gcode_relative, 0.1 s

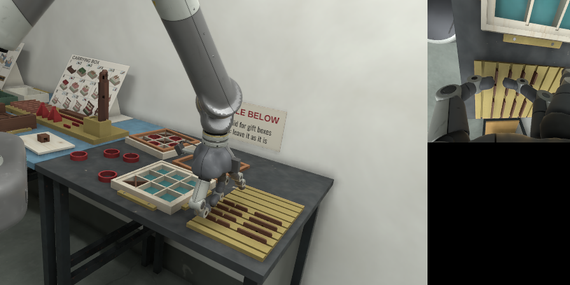R 553 0 40, 8 6 -99, 83 55 10, 15, tips 0 -21 158, 30 124 157, 0 18 160, -30 125 157. Camera 175 -613 447, 49 81 -31, 87 -48 11

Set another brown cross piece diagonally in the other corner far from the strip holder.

G91 G1 X2.9 Y-5.5 Z-3.5 A0.1 B0.1 C-1.0 S14.6
